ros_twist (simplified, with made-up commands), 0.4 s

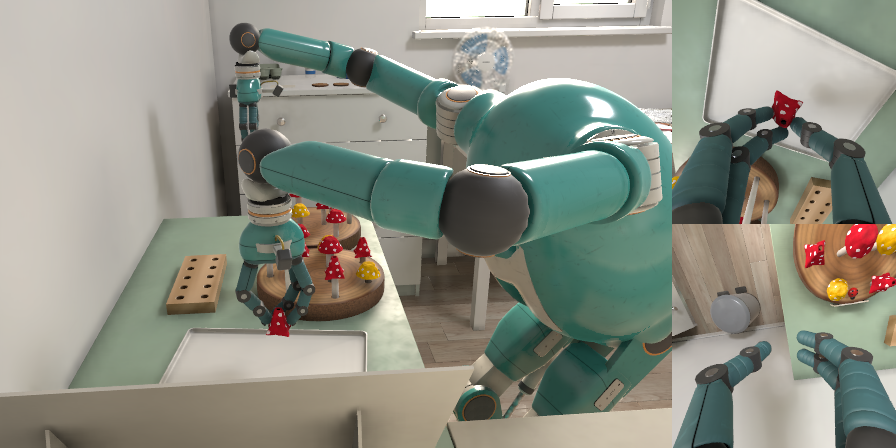R 506 -526 202, -1 0 -100, 29 96 0, 28, tips 0 -23 146, 12 22 146, -12 22 146. L 571 146 99, 0 1 -100, 100 0 0, 9, tips 0 16 145, 12 -19 147, -12 -2 145. Base. Camera 677 874 528, -24 -90 -37, -96 27 -1

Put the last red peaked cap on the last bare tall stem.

right_twist: {linear: {x: 0.000, y: 0.000, z: 0.000}, angular: {x: 0.00, y: 0.00, z: 0.00}}
right_gripper: {position: 0.028}
right_thumb: {thumb_x: 0.000, thumb_y: 0.000, thumb_z: 0.000}
right_index: {index_x: 0.000, index_y: 0.000, index_z: 0.000}
right_middle: {middle_x: 0.000, middle_y: 0.000, middle_z: 0.000}
left_twist: {linear: {x: -0.055, y: -0.249, z: 0.087}, angular: {x: 0.01, y: -0.01, z: 0.14}}
left_gripper: {position: 0.000}
left_thumb: {thumb_x: 0.000, thumb_y: 0.000, thumb_z: 0.000}
left_index: {index_x: 0.000, index_y: 0.000, index_z: 0.000}
left_middle: {middle_x: 0.000, middle_y: 0.000, middle_z: 0.000}
cmd_vel: {linear: {x: 0.000, y: 0.000}, angular: {z: 0.000}}
